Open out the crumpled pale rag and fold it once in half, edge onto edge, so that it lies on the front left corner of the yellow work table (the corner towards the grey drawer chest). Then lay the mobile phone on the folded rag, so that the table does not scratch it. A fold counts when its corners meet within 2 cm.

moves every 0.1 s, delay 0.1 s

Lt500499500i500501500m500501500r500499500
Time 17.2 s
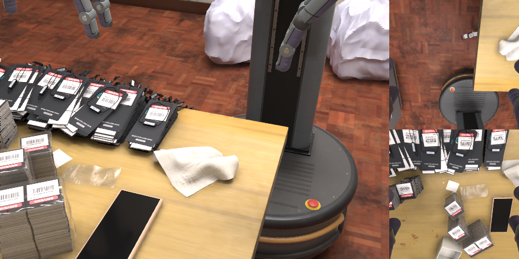C536 R445575427500600500595500468151t522413676i522587676m478587676r478413676e432525533 L555578394500600500405500532151t522588676i522412676m478412676r478588676e645526449

L498501500500501500500t500491500i500509500m500509500r500491500
L495503501500502500500t500488500i500512500m500512500r500488500
L491507502500503500500t500489500i500511500m500511500r500489500
L486510502500505500500t500492500i500511500m500511500r500489500
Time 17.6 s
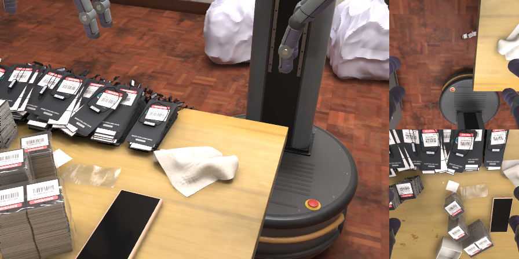C536 R445575427500600500595500468151t522413676i522587676m478587676r478413676e432525533 L553580394500600500406500534132t522576676i522424676m478424676r478576676e643527448

L481512502500506500500t500495500i500511500m500511500r500489500
L478514502500507500500t500495500i500511500m500511500r500489500
L478515503500507500500t500494500i500511500m500511500r500489500
L478515503500508500500t500493500i500511500m500511500r500489500
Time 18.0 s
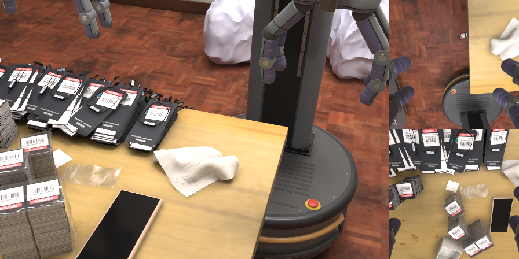C536 R445575426500600500595500468151t522413676i522587676m478587676r478413676e432525533 L544586395500600501410500544112t522568676i522437676m478437676r478563676e637529446

L477514503499508500500t500492500i500511500m500511500r500489500
L477514503499508500500t500492500i500511500m500511500r500489500
L478515503500507501500t500491500i500512500m500512500r500488500
L478515503500507501500t500491500i500512500m500512500r500488500
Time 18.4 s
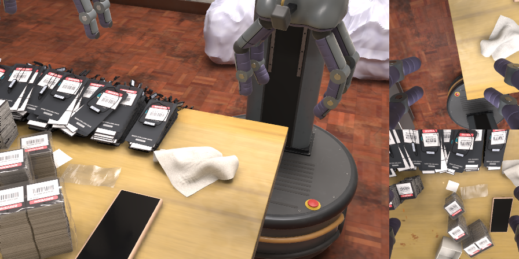C536 R445575427500600500595500468151t522413676i522587676m478587676r478413676e432525533 L535592397500600500416500554088t522558676i522451676m478451676r478549676e629531445

L478514503500508500500t500491500i500512500m500512500r500488500
L478514503499508500500t500491500i500512500m500512500r500488500
L477515503499507500500t500489500i500512500m500512500r500488500
L477515503500507501500t500488500i500506500m500506500r500494500
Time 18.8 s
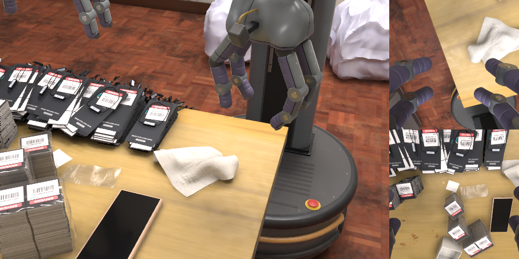C536 R445575427500600500595500468151t522413676i522587676m478587676r478413676e432525533 L525599398501600500423501563061t522546676i522465676m478465676r478535676e620534444

L477517503500508501500t500488500i500506500m500506500r500494500
L475520503500508500500t500487500
L473524503499507500500t500496499i500509498m500509498r500491498
L470529504499506500500t500487496i500522493m500522493r500478493
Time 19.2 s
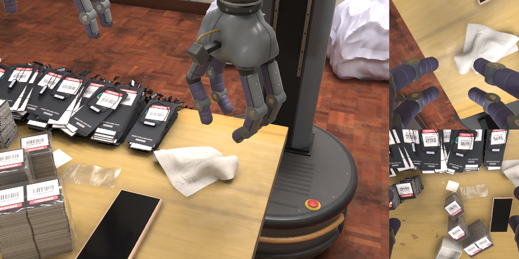C536 R445575426500600500595500468151t522413676i522587676m478587676r478413676e432525533 L514608399500600500430500572040t522531676i522472676m478472676r478528676e609538445

L471530504500506501500t500495499i500505499m500505499r500495499
L473528504500506501500t500499501i500493502m500493502r500507502
L479522502499504501500
L485515502499503500500
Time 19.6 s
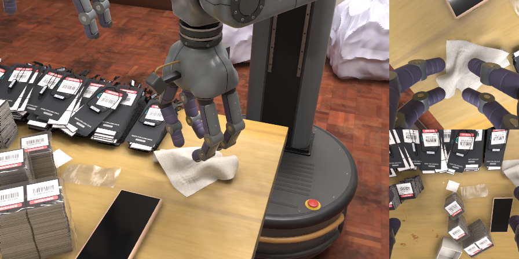C536 R445575426500600500595500468151t522413676i522587676m478587676r478413676e432525533 L502619401500600501436500577034t522528676i522474675m478474675r478526675e597545447

L492508501
hold
hold
hold
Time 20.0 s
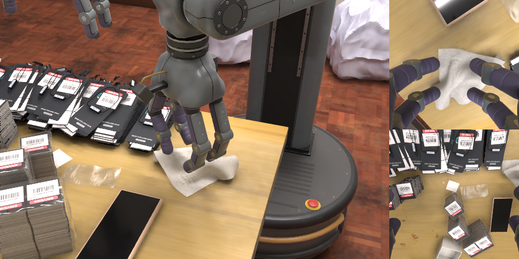C536 R445575426500600500595500468151t522413676i522587676m478587676r478413676e432525533 L500622401500600500437500578037t522529676i522472676m478472676r478528676e595546448

hold
L500507501500501501500
L500514502
L503520504500501500500
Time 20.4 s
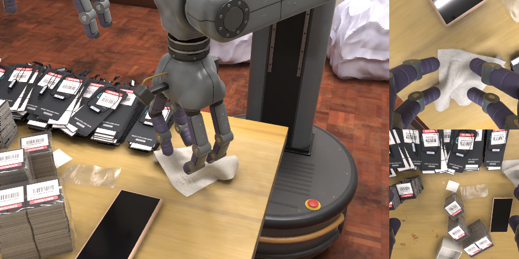C536 R445575427500600500595500468151t522413676i522587676m478587676r478413676e432525533 L500625402500600500438500579038t522529676i522472676m478472676r478528676e595547447

L505522506500501500500
L508521508500501500500
L510517509
L510513507
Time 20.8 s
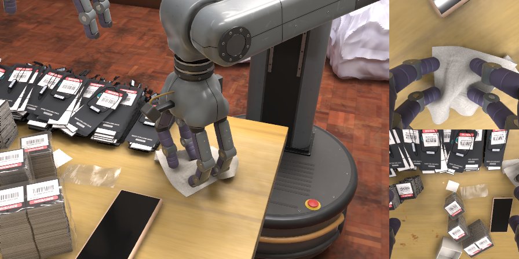C536 R445575426500600500595500468151t522413676i522587676m478587676r478413676e432525533 L503633405500600500439500579038t522529676i522472676m478472676r478528676e600550446

L507509506
L504505503
R500500500
Lr500502501
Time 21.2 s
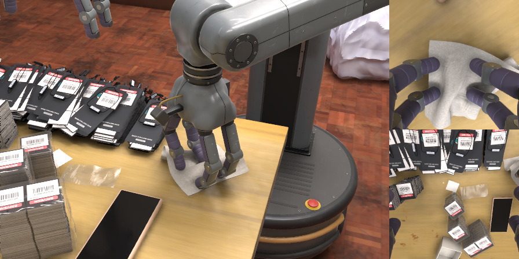C536 R445574427500600500595500468151t522413676i522587676m478587676r478413676e432525533 L505635406499600500439499579038t522529676i522472676m478472676r478527675e602551446

Lr500503502
Lt500496500i500504500m500504500r500499501
L501504500t500495500i500505500m500505500r500497501
Lt500495500i500505500m500505500
Lt500495500i500505500m500505500r500497501
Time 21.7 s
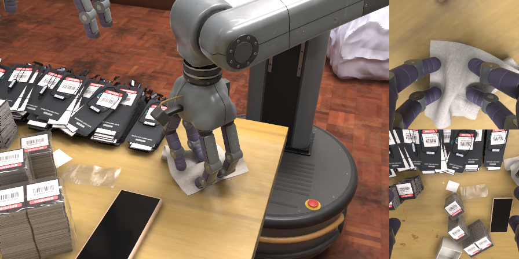C536 R445574427500600500595500468151t522413676i522587676m478587676r478413676e432525533 L505635406499600501439499579030t522525676i522475676m478475676r478525675e602551446

L501505499t500495500i500505500m500505500r500497501
Lt500495500i500505500m500505500r500497501
Lt500495500i500505500m500505500r500502501
Lt500495500i500505500m500505500
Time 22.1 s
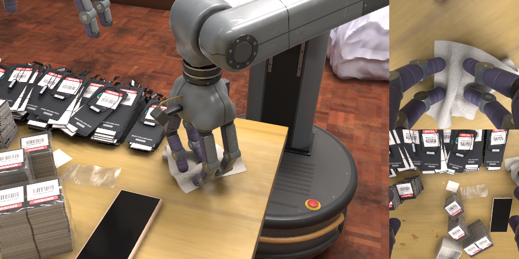C536 R445574427500600500595500468151t522413676i522587676m478587676r478413676e432525533 L505635407499600501439499579018t522518676i522481676m478481676r478522675e602551446

Lt500495500i500505500m500505500
L501504499t500495500i500505500m500505500
Lt500495500i500505500m500505500
L501505499t500495500i500505500m500505500
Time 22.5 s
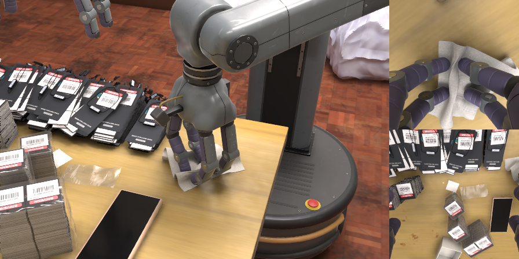C536 R445574427500600500595500468151t522413676i522587676m478587676r478413676e432525533 L505635406500600501439499579006t522512676i522487676m478487676r478524675e602551446

Lt500495500i500505500m500505500
Lt500495500i500505500m500505500
Lt500494500i500506500m500505500
Lt500498499i500502499m500506500r500502501
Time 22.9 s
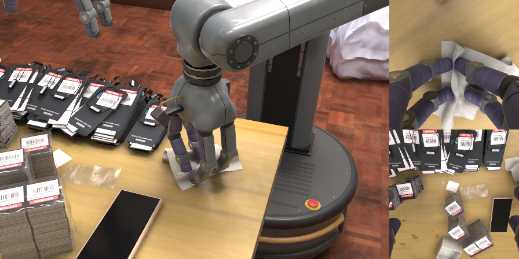C536 R445574427500600500595500468151t522413676i522587676m478587676r478413676e432525533 L505635406499600501439499579000t522509677i522489677m478492676r478524675e602551446

Lt500496498i500504498m500503499
Lt500484492i500521490m500517491r500484495
Lt500473485i500537478m500531479r500468486
Lt500465478i500548467m500538471r500458478
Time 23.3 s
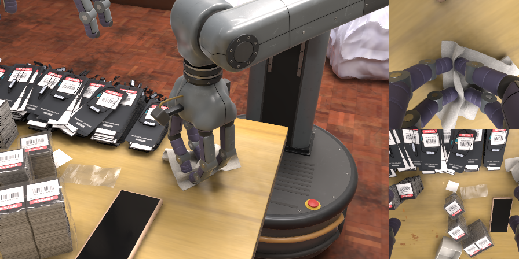C536 R445574427500600500595500468151t522413676i522587676m478587676r478413676e432525533 L505635406499600500439499579000t522508677i522489677m478501673r478520674e602551446

hold
Lm500536473
hold
hold
L500505499
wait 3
L500494499500502499500
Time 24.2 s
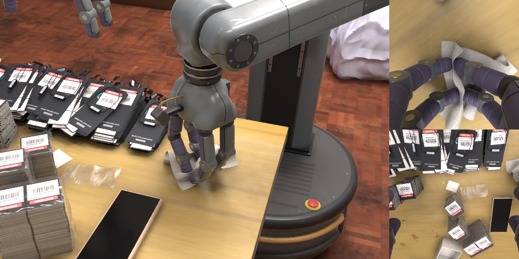C536 R445574427500600500595500468151t522413676i522587676m478587676r478413676e432525533 L505635406499600500439500579000t522507676i522489676m478501673r478519673e602551446

L501486500500504499500
L501471503500508500500
L503459507501512500500
L505453515500517499500
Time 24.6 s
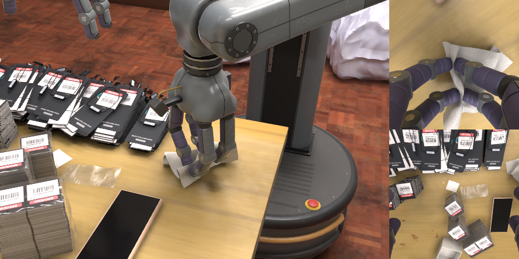C536 R445575426500600500595500468151t522413676i522587676m478587676r478413676e432525533 L505626407500600500447500585000t522507676i522489676m478501673r478519673e604546445

L507456523500522499500
L509458528501525499500
L510459530501526500500
L511465532501526500500
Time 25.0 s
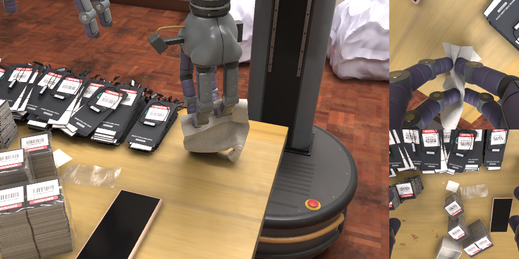C536 R445575426500600500595500468151t522413676i522587676m478587676r478413676e432525533 L509607417500600500477500597000t522507676i522489676m478501673r478519673e613537444

L512472535501526499500
L512483537501526499500
L512491536501525499500
L510496529501520499500
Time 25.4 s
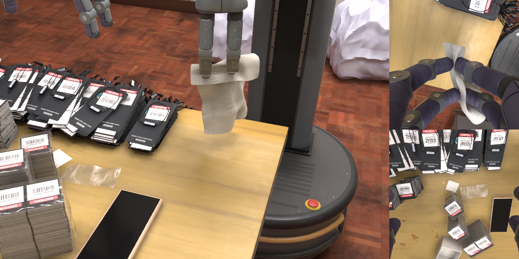C536 R445574427500600500595500468151t522413676i522587676m478587676r478413676e432525533 L514597432500600499516501599000t523507676i522489676m478501673r478519673e620534444

L507498519501513500500
L503500509501506500500
L501501503
hold
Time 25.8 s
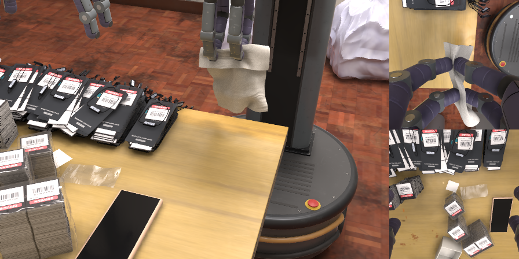C536 R445574427500600500595500468151t522413676i522587676m478587676r478413676e432525533 L517596439500600500532500595000t523507676i522489676m478501673r478518673e623534444

hold
hold
hold
hold
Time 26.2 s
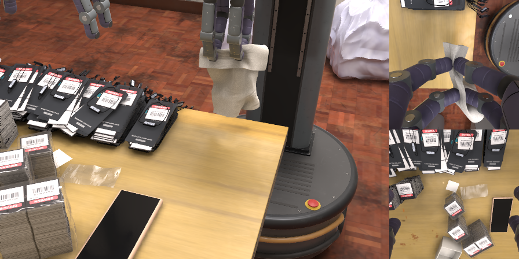C536 R445575427500600500595500468151t522413676i522587676m478587676r478413676e432525533 L517596439500600500532500595000t523507676i522489676m478501673r478518673e623534444

hold
L500500500500501500500
hold
hold
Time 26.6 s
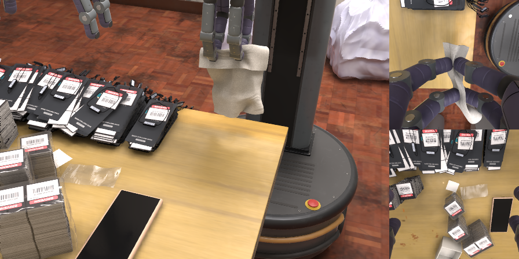C536 R445575427500600500595500468151t522413676i522587676m478587676r478413676e432525533 L517596439500600500533500594000t523507676i522489676m478501673r478518673e623534444

hold
hold
hold
hold
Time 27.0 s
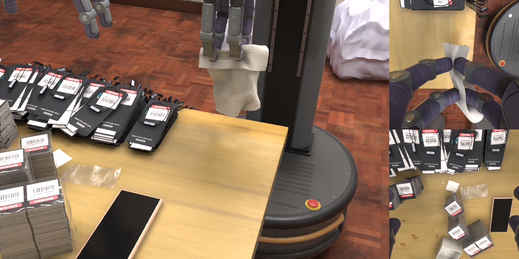C536 R445575427500600500595500468151t522413676i522587676m478587676r478413676e432525533 L517596439500600500533500594000t523507676i522489676m478501673r478518673e623534444

hold
hold
hold
hold
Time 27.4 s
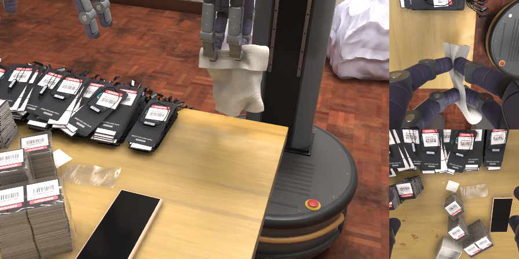C536 R445575427500600500595500468151t522413676i522587676m478587676r478413676e432525533 L517596439500600500533500594000t523507676i522489676m478501673r478518673e623534444

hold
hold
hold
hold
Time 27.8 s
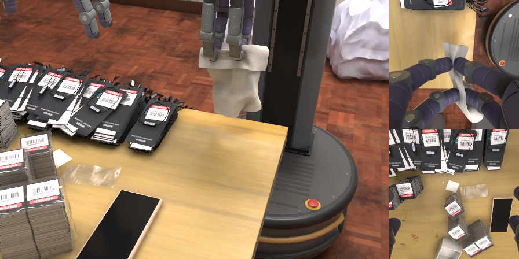C536 R445575427500600500595500468151t522413676i522587676m478587676r478413676e432525533 L517596439500600500533500594000t523507676i522489676m478501673r478518673e623534444

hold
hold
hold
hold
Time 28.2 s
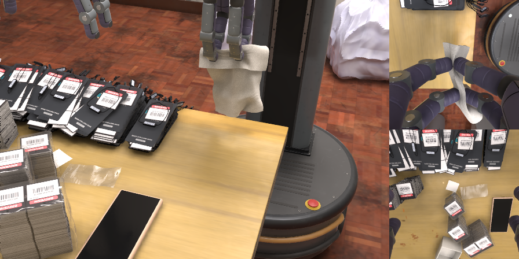C536 R445575427500600500595500468151t522413676i522587676m478587676r478413676e432525533 L517596439500600500533500594000t523507676i522489676m478501673r478518673e623534444

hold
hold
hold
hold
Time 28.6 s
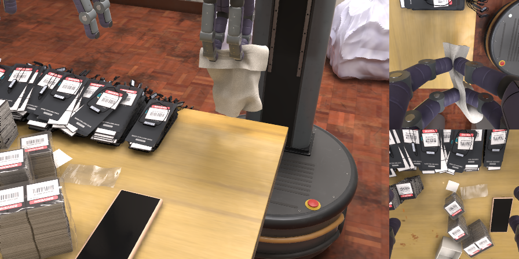C536 R445575427500600500595500468151t522413676i522587676m478587676r478413676e432525533 L517596439500600500533500594000t523507676i522489676m478501673r478518673e623534444

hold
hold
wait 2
L500509499496500501500
L498519496492500502500
